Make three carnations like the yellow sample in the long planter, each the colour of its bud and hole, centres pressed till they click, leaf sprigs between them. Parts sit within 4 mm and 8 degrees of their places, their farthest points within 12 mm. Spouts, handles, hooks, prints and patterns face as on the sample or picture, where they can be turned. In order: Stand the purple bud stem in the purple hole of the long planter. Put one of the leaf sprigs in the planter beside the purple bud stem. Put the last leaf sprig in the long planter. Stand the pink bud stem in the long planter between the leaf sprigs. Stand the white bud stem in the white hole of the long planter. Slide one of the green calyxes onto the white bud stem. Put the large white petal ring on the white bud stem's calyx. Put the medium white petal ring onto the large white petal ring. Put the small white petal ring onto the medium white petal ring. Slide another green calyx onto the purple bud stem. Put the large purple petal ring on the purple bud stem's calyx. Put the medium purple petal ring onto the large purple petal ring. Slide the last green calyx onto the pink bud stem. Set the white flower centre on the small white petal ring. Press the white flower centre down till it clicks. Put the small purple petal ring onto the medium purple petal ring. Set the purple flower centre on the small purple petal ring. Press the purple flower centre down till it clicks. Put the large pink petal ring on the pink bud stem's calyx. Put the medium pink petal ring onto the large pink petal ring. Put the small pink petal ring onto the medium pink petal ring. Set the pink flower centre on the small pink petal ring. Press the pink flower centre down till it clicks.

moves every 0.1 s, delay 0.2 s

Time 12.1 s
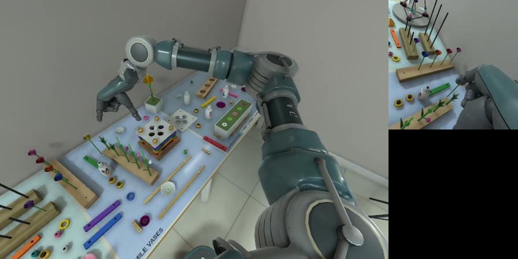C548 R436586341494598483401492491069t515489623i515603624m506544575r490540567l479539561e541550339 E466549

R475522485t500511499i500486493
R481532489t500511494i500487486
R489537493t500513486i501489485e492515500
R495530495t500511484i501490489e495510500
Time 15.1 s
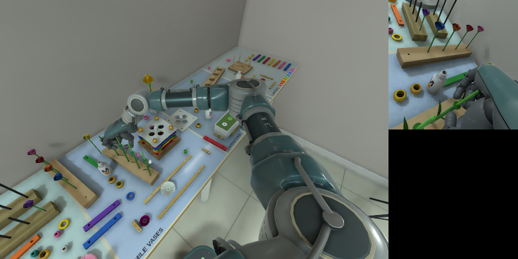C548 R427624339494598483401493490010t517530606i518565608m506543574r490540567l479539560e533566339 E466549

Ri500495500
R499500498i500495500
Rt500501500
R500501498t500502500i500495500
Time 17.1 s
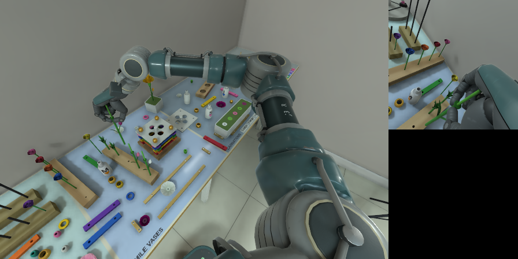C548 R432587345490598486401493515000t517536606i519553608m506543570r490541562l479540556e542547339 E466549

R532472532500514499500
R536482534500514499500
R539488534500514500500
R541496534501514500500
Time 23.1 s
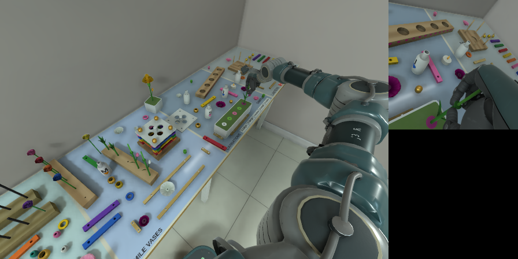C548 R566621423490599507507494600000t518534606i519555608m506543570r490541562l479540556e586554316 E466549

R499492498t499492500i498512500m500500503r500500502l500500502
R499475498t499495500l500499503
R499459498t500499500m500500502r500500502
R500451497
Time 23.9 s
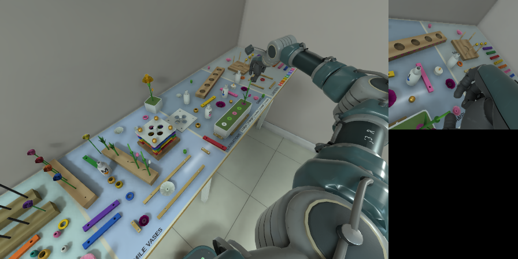C548 R562599422490599507507494600014t517526606i517568608m506543574r490540565l478539559e588551315 E466549

R446505484
R447506483500499499500
R448507482
R448506480
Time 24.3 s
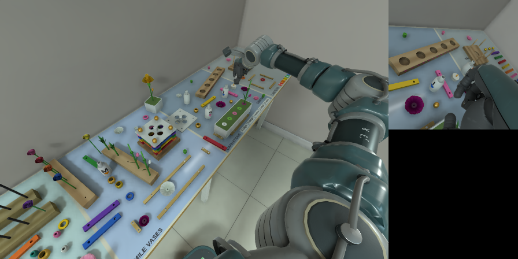C548 R540601417492599507506493600014t517526606i517568608m506543574r490540566l478539559e585551317 E466549

R448506479500500499500
R449506478
R449506477
R450506476
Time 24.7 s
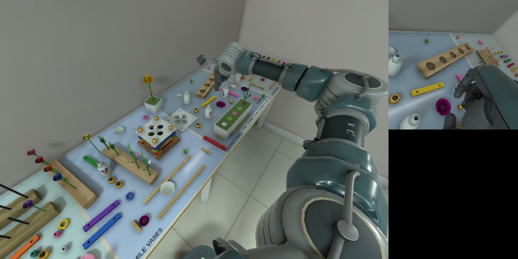C548 R514605407493599507506493600014t517526606i517568608m506543574r490540566l478539559e579553323 E466549

R451506475500499499500
R451506474
R451506473500500499500e471489517
R452506472e469487516
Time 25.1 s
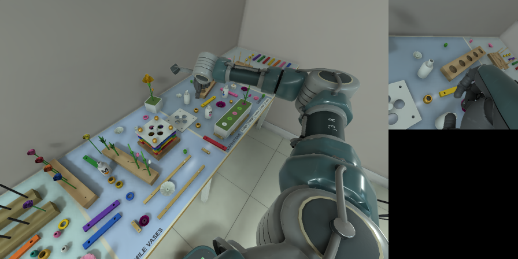C548 R495607399494600507505493600014t517526606i517568608m506543574r490540566l478539559e570555329 E466549

R452503473501500499500e468495514
R453506471e465504513
R453505471e463503512
R454505469e462504510
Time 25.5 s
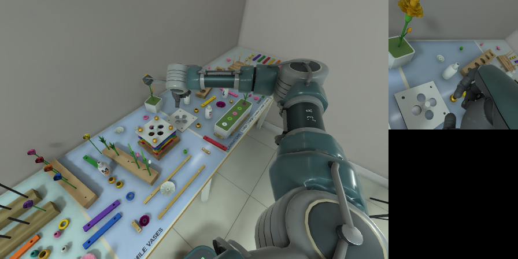C548 R472610386495600508505493600014t517526606i517568608m506543574r490540566l478539559e555552336 E466549

R454504468e460502509
R455505467
R456504467
R457504465
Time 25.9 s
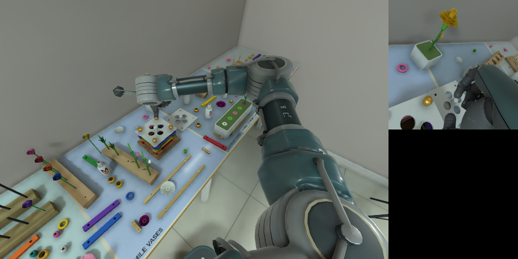C548 R455611374495600508505493600014t517526606i517568608m506543574r490540566l478539559e538552340 E466549

R458504464e455505499
R458504464e456502497
R459505463
R461508462
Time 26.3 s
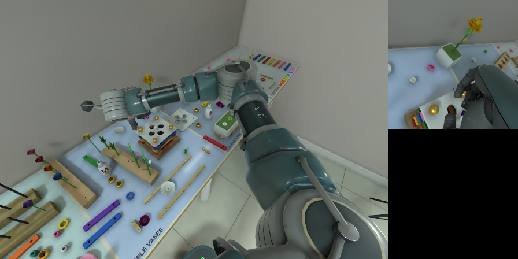C548 R436614360495600507505493600014t517526606i517568608m506543574r490540566l478539559e518554340 E466549

R465509464
R479509477
R493505492
hold
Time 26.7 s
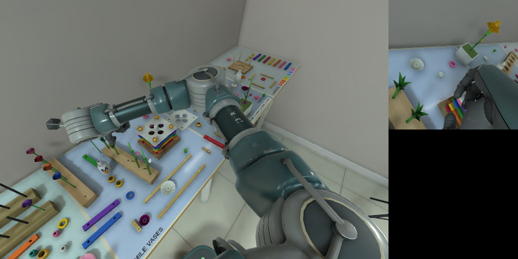C548 R422617346495600507506493600014t517526606i517568608m506543574r490540566l478539559e503557337 E466549

R501500500
hold
hold
R499517497501499499500t500503500i500497500e495506497
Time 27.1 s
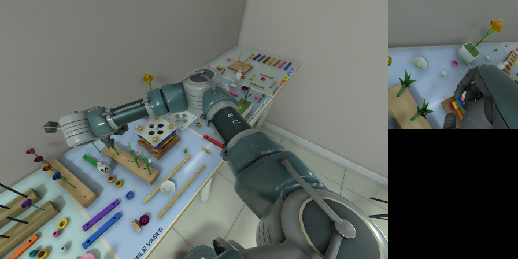C548 R422617346495600507505493600014t517526606i517568608m506543574r490540566l478539559e503558336 E466549

R499536496t500501500i500498500e493515495
R500547496i500498499m500500499r500501499l501500499e494523494
R500546498501500501500t500501500i500499500m500500501r500501500l501500500e496525494
R495533499501500504500t500500499i500498500m500500499r500500499
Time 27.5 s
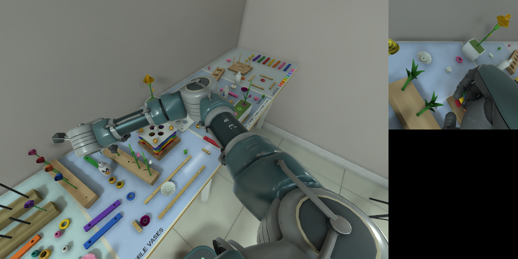C548 R422633346496600508505493600012t517528606i517566608m506543574r490540566l478539559e501566335 E466549

R490519499500499507500t500501500m500500501r500500501l500500501
R487508499500499510500
R486502499501499511500t500501500m500500499r500500499l500500499
R490499499501500508500t500499500m500501500r499500500l501500500
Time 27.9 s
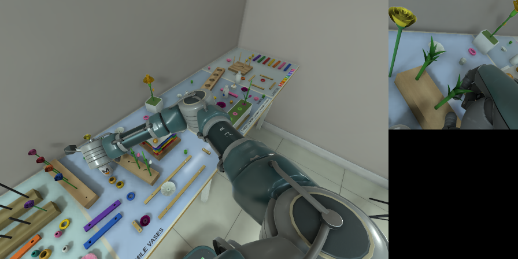C548 R417643346484598508505492600010t517529606i518564608m506543574r490540566l479539560e501572333 E466549

R495499499500500504500t500501500i500498500m500500499r500500499l500500499
Ri500499500m500500501r500500501l500500501
Rm499500500r500500499l500500499
Rt500501500m500500501r500500501l500500501
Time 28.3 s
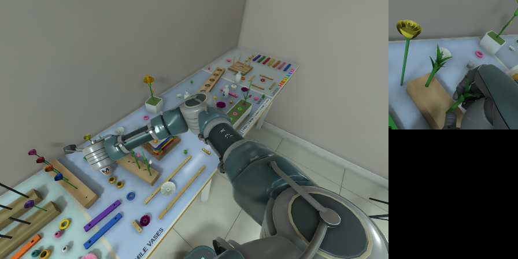C548 R415643346479597508505492600009t517529606i518563608m506543573r490540565l479539559e501574333 E466549

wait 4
R500500500
hold
hold
hold
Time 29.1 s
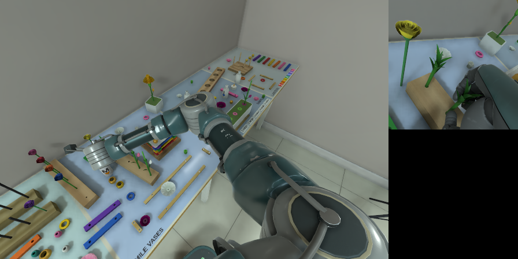C548 R415643346479597509505492600008t517530606i518563608m506543574r490540566l478539560e501574333 E466549

R501500499t500505500i500495500
R501500500
Ri500495500
Ri501495500
Rt500501500i501495500
Rt500496500i501495500
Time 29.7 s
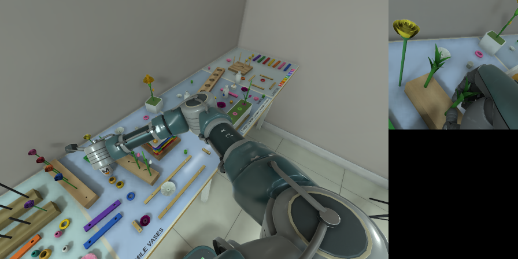C548 R415643347479597509505492600001t517535606i518558608m506543574r490540566l478539560e502574333 E466549

Rt500496500i500495500
Rt500501499i500499499m500500499r500500499l500500499
R500498499i500500499m500500498r500500498l501500498
R500496498t500501500i500498499m500500501r499500500l501500500
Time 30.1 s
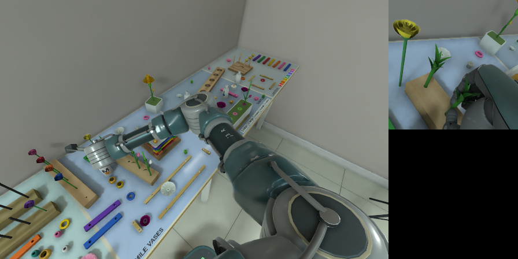C548 R415643347479597509505492600001t517532606i519553608m506543574r490540566l478539560e502574333 E466549

R500491499i500499500m500500501r500500501
R500485499t501500500i500498499m500501500r500500499l500500499
R501477499m500501498e501487504
R501470499500501500500t500502499e502482505
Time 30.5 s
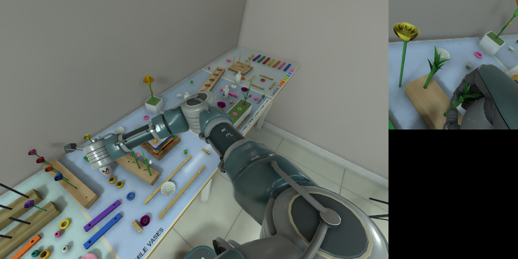C548 R415639347479597509505492600000t517533606i519553608m507543574r490540566l479539559e502572334 E466549

R503459503500506500500i500499500m500500498r500500498e499479504
R505451508500511500500l500501499e500476504
R511451516501513500500
R517456524501514500500i500498499
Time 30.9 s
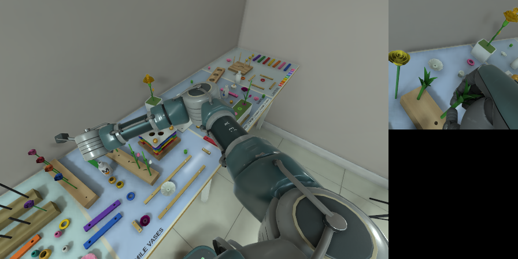C548 R416625348479597510511492599000t517535606i519553608m507544571r490540564l479539558e503563336 E466549

R524465531500514500500
R529473535500514499500e519485506
R534480536500514499500e521488505
R537486535500514500500e523494505
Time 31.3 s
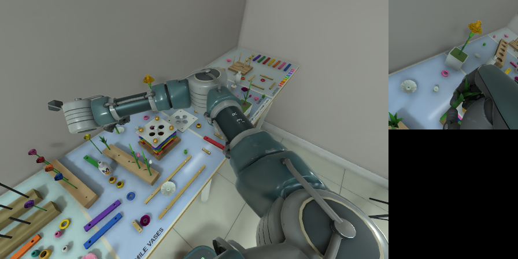C548 R427607362482597515534492594000t517535606i519552608m507544571r490540563l478540557e509555338 E466549

R540493533500514500500e526496505
R543498530500513499500
R546500527501513500500
R548503523501514500500
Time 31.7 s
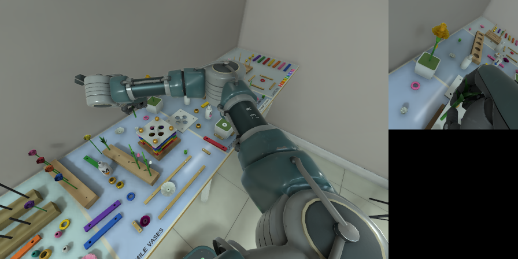C548 R442602375486597517550492586000t517535606i519552608m507544571r490540563l478540557e520552340 E466549

R549507520500514499500e530503500
R549508518500514499500e529501499
R550510515500514500500e530503498
R551512513500514500500e529507497
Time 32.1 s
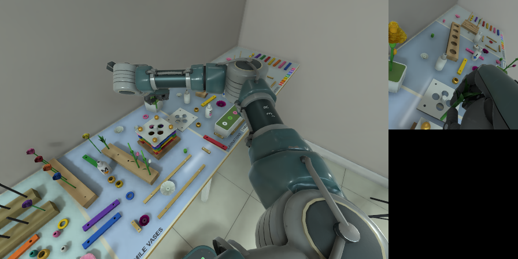C548 R466606387491597520569492572000t517535606i519552608m507544571r490540563l478540557e533555340 E466549

R551511513501514500500e528504496
R551511512501514499500
R551511511500513499500
R551511511500513500500
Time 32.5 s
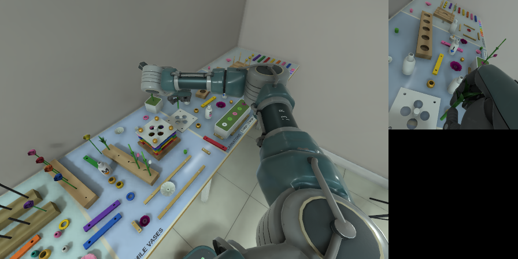C548 R486610392494597522581491558000t517535606i519552608m507544571r490540563l478540557e546556338 E466549

R552511510500514500500
R552511510500514500500e522500493
R551510511500514499500
R551508512500514499500
